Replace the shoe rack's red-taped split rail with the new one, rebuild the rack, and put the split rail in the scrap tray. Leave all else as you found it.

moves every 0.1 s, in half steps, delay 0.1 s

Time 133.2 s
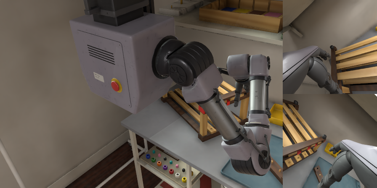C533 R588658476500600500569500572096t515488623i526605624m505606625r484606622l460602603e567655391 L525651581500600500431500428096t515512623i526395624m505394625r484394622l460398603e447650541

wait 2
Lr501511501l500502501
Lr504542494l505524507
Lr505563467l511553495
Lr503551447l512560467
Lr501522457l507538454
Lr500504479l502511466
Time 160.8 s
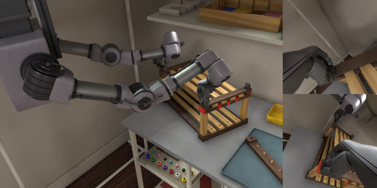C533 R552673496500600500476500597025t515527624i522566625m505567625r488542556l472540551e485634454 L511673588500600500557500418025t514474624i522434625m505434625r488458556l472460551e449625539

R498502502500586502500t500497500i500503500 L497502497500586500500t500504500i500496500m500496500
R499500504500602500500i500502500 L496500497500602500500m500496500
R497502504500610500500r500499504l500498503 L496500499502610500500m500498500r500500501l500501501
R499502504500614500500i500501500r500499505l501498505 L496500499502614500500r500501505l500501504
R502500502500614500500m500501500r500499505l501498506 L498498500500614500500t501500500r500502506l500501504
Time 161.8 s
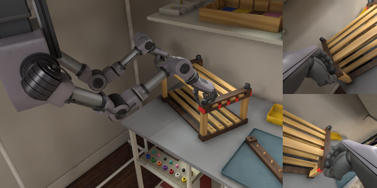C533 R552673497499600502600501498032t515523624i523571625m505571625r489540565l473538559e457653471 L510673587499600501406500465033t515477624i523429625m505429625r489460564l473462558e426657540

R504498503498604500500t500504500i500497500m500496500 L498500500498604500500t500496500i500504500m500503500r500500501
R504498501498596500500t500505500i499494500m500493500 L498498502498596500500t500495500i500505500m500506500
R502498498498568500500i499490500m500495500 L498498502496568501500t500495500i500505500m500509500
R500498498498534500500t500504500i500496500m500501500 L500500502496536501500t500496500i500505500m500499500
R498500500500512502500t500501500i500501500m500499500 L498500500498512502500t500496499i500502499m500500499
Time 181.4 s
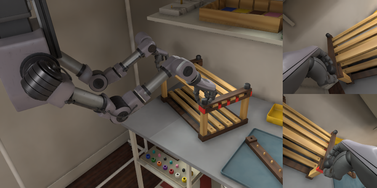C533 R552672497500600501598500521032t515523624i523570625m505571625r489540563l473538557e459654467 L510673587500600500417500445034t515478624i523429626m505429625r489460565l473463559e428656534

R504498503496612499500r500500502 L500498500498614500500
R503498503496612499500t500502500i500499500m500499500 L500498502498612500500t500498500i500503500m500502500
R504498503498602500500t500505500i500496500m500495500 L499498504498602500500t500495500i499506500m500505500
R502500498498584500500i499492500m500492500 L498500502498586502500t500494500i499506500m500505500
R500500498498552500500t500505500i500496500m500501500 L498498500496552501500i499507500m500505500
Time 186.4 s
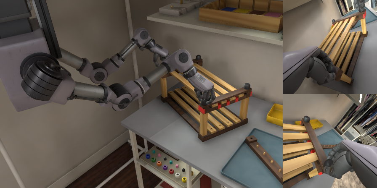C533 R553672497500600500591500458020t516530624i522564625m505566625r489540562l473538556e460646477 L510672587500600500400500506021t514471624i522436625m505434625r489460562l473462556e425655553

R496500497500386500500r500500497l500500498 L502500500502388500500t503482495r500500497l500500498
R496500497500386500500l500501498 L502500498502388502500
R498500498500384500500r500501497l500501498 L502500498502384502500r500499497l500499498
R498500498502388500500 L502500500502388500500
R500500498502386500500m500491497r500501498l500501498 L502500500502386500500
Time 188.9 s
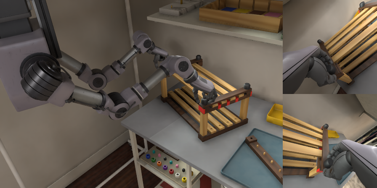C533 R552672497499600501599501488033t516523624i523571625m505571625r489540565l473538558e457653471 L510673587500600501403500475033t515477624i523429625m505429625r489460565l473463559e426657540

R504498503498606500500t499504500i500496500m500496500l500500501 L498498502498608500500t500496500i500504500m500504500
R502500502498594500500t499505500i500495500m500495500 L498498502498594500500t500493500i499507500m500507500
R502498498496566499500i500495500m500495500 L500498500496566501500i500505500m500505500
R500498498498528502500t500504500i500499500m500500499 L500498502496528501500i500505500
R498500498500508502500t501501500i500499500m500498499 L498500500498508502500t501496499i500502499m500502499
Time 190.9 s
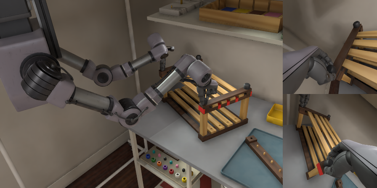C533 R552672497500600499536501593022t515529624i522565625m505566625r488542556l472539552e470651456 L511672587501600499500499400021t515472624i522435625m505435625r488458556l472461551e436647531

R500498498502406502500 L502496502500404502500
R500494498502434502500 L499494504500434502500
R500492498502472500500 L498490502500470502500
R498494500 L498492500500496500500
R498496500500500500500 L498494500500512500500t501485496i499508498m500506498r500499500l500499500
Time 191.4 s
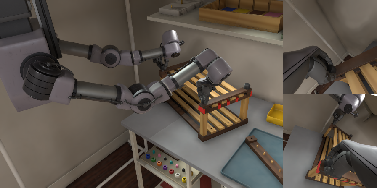C533 R552671496500600500478500598022t515529624i522565625m505566625r488542556l472540551e484635454 L511671587500600500556500417021t515471624i522435625m505436625r488458556l472460551e448627538

R500496500 L500496500500514500500t501488497i499507498m500505498
R502496500
hold
hold
hold
R500498500 L500498500
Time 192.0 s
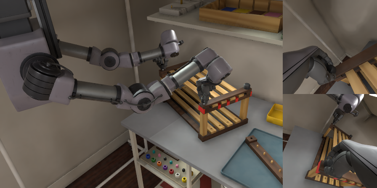C533 R552670496500600500478500598022t515529624i522565625m505566625r488542556l472540551e484634454 L511670587500600500550500413022t515472624i522435625m505435625r488457556l472459551e447630537

R500496500 L500496500
R498492500 L500494500
R496490497 L500492500500504500500
R487488493 L500492500500512500500
R475484491 L498496500500520500500
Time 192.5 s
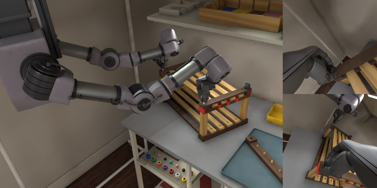C533 R551668496500600500478500598022t515529624i522565625m505566625r488542556l472540551e484635454 L511668587500600500548500412022t515472624i522435625m505435625r488457556l472459551e447630537

R466482487 L498498498500530500500
R460484485500500502500 L500494498500536500500
R459498489 L500494498500538500500t501487496
R462514496500502502500 L500496498502538500500t501485496i499508498m500506498
R461528502 L498496498500538498500t501487496i500507498m500505498
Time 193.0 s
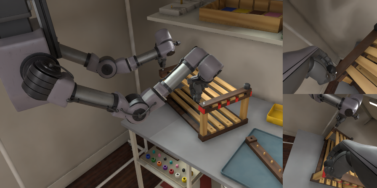C533 R542666493500600500478500598022t515529624i522565625m505566625r488542556l472540551e479644451 L511667587500600500520500402022t515472624i522435625m505435625r488457556l472459551e443638534

R462536504 L498496498500538498500t501486496i499508498m500506498
R466540507500502500500 L500496500500538500500t502484495i499509497m500507497
R466542505 L500496498500538500500t502482495i499510497m500508497
R469546504 L500494500500538498500t502485496i499508498m500507498
R473548502 L500496498500538498500t501488497i500507498m500505498
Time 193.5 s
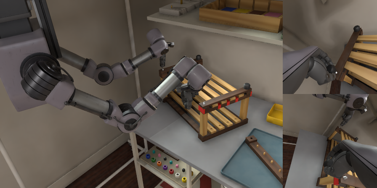C533 R532676494500600500480500598022t515529624i522565625m505566625r488542556l472540551e469654451 L511666586501600500484500401021t515471624i522435625m505435625r488457556l472459551e438646531

R477550503 L500494498500538500500
R479550502500502500500 L498494498500538500500t501486496i499508498m500506498
R479552502 L498496500500538500500t501488496i500507498m500505498
R479552502 L494498499500538500500t502488497
R479552502500502500500 L480500498500540498500
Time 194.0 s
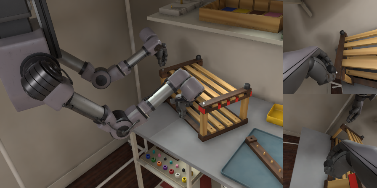C533 R526689495500600500481500598022t515529624i522565625m505566625r488542556l472540551e461661450 L511665586501600499451500413022t514472624i522435625m505435625r488457556l472459551e434651531

R480550500 L460508496500538500500t502487497m500506498
R478552499 L440514495500538500500
R480550500 L427518495500538500500t501485496i499508498
R479550502500502498500 L421520496500536500500t501487496i499507498
R477552501 L419522495500536502500t502485496i499508498
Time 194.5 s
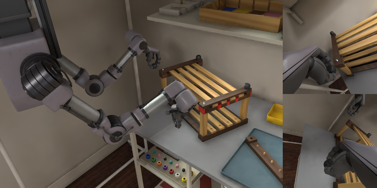C533 R521703495500600500482500598022t515529624i522565625m505566625r488542556l472540551e454666450 L497668585501600499423501436022t514472624i522435625m505435625r488457556l472459551e423661531

R479550502 L428532491500536502500t502483495i499509497m500507497
R484552501 L444544486500534500500t502482495i499510497m500508497
R488554499 L464566478500528500500t502485496i499509498m500507498
R492554498500502500500 L483586472500522502500t502487496i499507498m500505498
R498550500 L497600465500520502500t502488497
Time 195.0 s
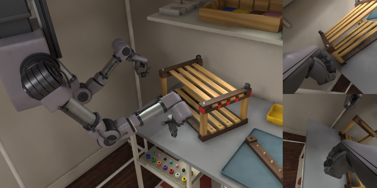C533 R516717495500600500483500598022t515529624i522565625m505566625r488542556l472540551e447669449 L482680581501600500408501461022t515471624i522435625m505435625r488457556l472459551e405672532

R500546498 L500602463500520500500
R500532500 L501602465500520500500t501487496
R500518500 L501600465500518500500t501485496i499509498m500506498
L502594470500514500500t501483495m500507498
L501588478500512500500t502482494i499510497m500508497
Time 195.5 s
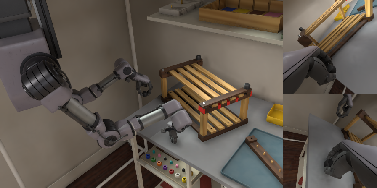C533 R516726495500600500483500599022t515529624i522565625m505566625r488542556l472540551e447669448 L482708571500600500402500478022t515472624i522435625m505435625r488457556l472459551e394676525

R500500500 L501572488t502482495
L499562496500502498500
L500544498
L500532500t502488497i500507498m500505498
L500518500
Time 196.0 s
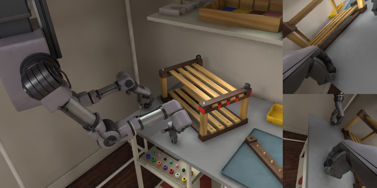C533 R516726495500600500483500599022t515529624i522565625m505566625r488542556l472540551e447669448 L482725569500600500402500483021t514471624i522435625m505435625r488457556l472459551e390677524

L500508502
hold
L500500500
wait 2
Rt501514496i499492498m500493498l500501500 Lt501491498i500505499m500504499
Rt500505499i500497499m500498499l500501500 Lt500497500i500502500m500501500
Rt500499500i500501500m500501500l500499500 Lt500501500i500499500m500499500
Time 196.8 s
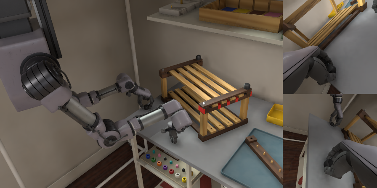C533 R516726495500600500483500599022t515529624i522565625m505566625r488542556l472540551e447669448 L482726569500600500402500482022t515472624i522434625m505435625r488457556l472459551e390677524

Rl500499500
Ri500501500m500501500 Li500499500m500499500
Rt500499500i500501500m500501500 Lt500501500i500499500m500499500
Rt500497500i500503500m500503500 Lt500503500i500497500m500497500
Rt500493500i501507500m500507500r500499503l500499502 Lt500507500i501494500m500493500r500501503l500501502
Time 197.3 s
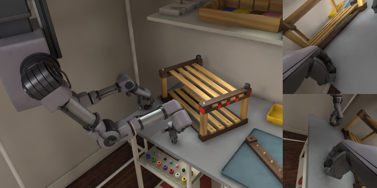C533 R516726495500600500483500599026t514527624i522567626m505568626r488542556l472539551e447669448 L482726569500600500402500482026t515474624i522433626m505433626r488457556l472459551e390677524

Rr500499505l500499504 Lr500502506l501502505
Rm500503500r500499505l500499506 Lr500503507l501503506
Rt501498500i500501500r500499506l500499505 Lr500501505l500502505
Rr500499505l500499504 Lr500501504l500501504
Rl500500503
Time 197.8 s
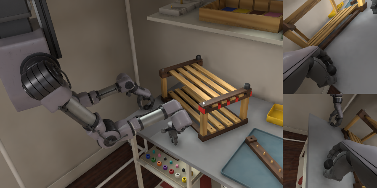C533 R516726495500600500483500599039t515520624i523574626m505575626r489541562l473538557e447669448 L482726569500600500402500482039t514480624i523427626m505426626r489460563l473462557e390677524

Rl500500502 Lr500500502
Lt501500500
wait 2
R500494500
R500488500
R500474500
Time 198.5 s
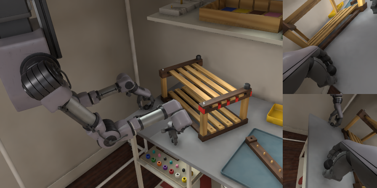C533 R516726495500600500483500599039t515520624i523574626m505574626r489540565l473538559e447669448 L482726569500600500402500482039t515481624i523427626m505426626r489460566l473463559e390677524

R500462500
R502456500
R504456501500502502500
R514444501502510502500 L500496500
R524428501501520504500 L500492500
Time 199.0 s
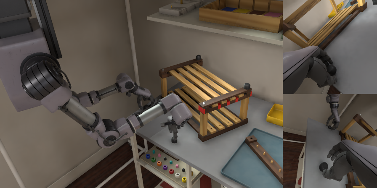C533 R516716495500600500484500599039t515520624i523574626m505574626r489540565l473538559e447669449 L482726569500600500402500482039t515481624i523427626m505426626r489460566l473463559e390677524

R533416499501528504500 L500478500
R541406500503534505500 L500466500
R543404501505536505500 L500460500500502500500
R542402503505536505500 L502458500
R540404502505536505500 L503456503
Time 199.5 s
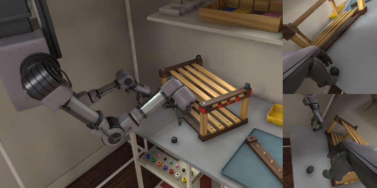C533 R525693495497600503510497599039t515520624i523574626m505574626r489540565l473538559e453666449 L482720569500600500401500483039t515481624i523427626m505426626r489460566l473463559e390676524

R543402501505536505500 L505454505498502498500
R543404499505536505500 L509454508499504494500
R543404501505536505500 L510450510500506492500
R540408502505536503500 L512450511500506492500
R540412504504536501500 L512448513499506494500
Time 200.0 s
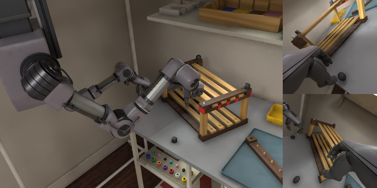C533 R536668496494599509543494590039t515520624i523574626m505574626r489540565l473538559e463659451 L484707571504600500401504486039t515481624i523427626m505426626r489460566l473463559e392676525

R537438508504536501500 L512448513497506493500
R534468513502536498500 L512448511498506491500
R528498520501536496500 L510450510500506492500
R527518526499538494500 L510448512500506492500
R529526527497538493500 L512448513498506491500
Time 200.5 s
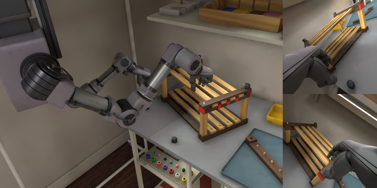C533 R546654498498599514570492571039t515520624i523574626m505574626r489540565l473538559e467653459 L487693573511599499401511491039t515481624i523427626m505426626r489460566l473463559e395675532

R527528526497538493500 L512448513498506491500
R527526528497536493500 L512448511498506491500
R527528528497536493500 L512450511497506493500
R529526527497536493500 L514452513497508493500
R529526529495538493500 L513452515500508492500
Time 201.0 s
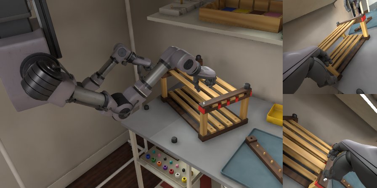C533 R554660506507599512590488543039t515520624i523574626m505574626r489540565l473538559e461652469 L490680576519598496402518497039t515481624i523427626m505426626r489460566l473463559e398673540

R527526528495538495500 L516458522500506490500
R527528528495536495500 L521466527502506490500
R529526529497536495500 L524470532502506490500
R529524529497536495500 L526474532504506491500
R525522526497534495500 L521480527504504493500
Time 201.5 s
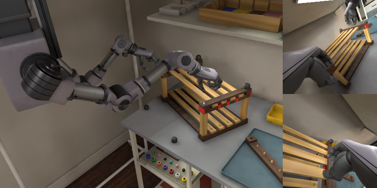C533 R562667513514599504598485510039t515520624i523574626m505574626r489540565l473538559e460646476 L496669583526596496404527503039t515481624i523427626m505426626r489460566l473463559e401670551

R522520521496528497500 L514486519501504494500
R516514514497520497500 L508492512501502496500
R507506506498510498500
R502504500
hold
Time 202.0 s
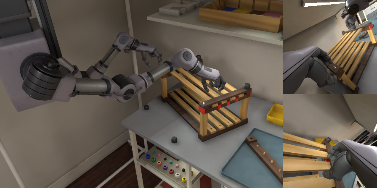C533 R567671517517599498598483489039t515520624i523574626m505574626r489540565l473538559e465637480 L499665587530595497405531506039t515481624i523427626m505426626r489460566l473463559e403668556

hold
hold
hold
B507500500
B519500501
B533500502
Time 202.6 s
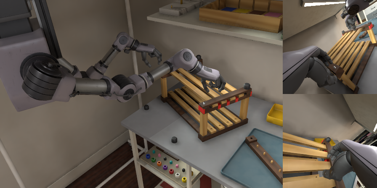C533 R568672517517599498598483489039t515520624i523574626m505574626r489540565l473538559e466637480 L499666587530595497405530506039t515481624i523427626m505426626r489460566l473463559e403668556

B544500502
B553500502
B559500503
B563500503
B563500503
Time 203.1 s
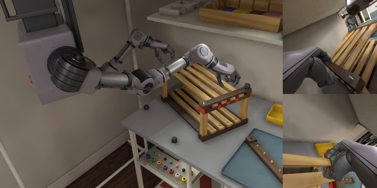C533 R590672528517598498598483490039t515520624i523574626m505574626r489540565l473538559e488637490 L521666598531595497405531505039t515481624i523427626m505426626r489460566l473463559e425668566

B560500502
B553500502
B546500502
L498500500 B535500502
B522500501
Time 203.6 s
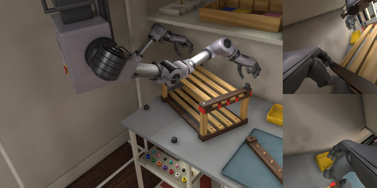C533 R618671543517598498598483490039t515520624i523574626m505574626r489540565l473538559e516637503 L548665612531595497405531504039t515481624i523427626m505426626r489460566l473463559e452668579

hold
hold
hold
hold
hold
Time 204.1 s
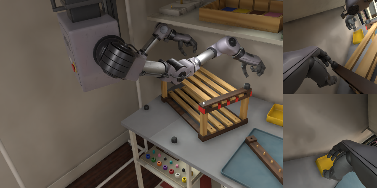C533 R622672545517599498598483491039t515520624i523574626m505574626r489540565l473538559e521637506 L553666614530595497405531504039t515481624i523427626m505426626r489460566l473463559e457668581

hold
R497498497500506500500 L506498499
R494496492500514498500 L516496500
R487492485500522498500 L531494499502498500500
R482492479499530498500 L542494495
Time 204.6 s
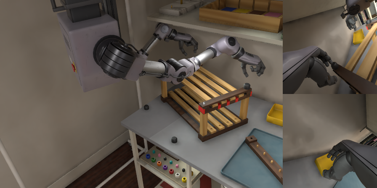C533 R622671544518598498597482486039t515520624i523574626m505574626r489540565l473538559e520638506 L554665614530595497405531504039t515481624i523427626m505426626r489460566l473463559e458667581

R481490477499536498500 L547494492
R481492475499538498500 L543498493501500502500
R482490471499538496500 L530504495501500506500
R482488469497538497500 L517508496502500509500
R482490471497536497500 L506506499
